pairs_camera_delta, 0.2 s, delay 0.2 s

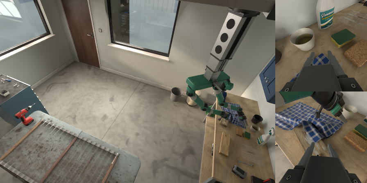R 1251 382 1959, 67 39 63, 24 69 -68, 46. L 1488 471 1936, 37 93 -1, -86 34 -39, 46. Base. Camera 2569, 3 -71 -70

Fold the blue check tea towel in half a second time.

R: position x=-17 y=+16 z=+10 rotation rx=-0.6 ry=-1.2 rz=+1.3 grip=-14 | L: position x=+0 y=+0 z=+0 | base forward=+0 left=+0 turn_left=+0.0
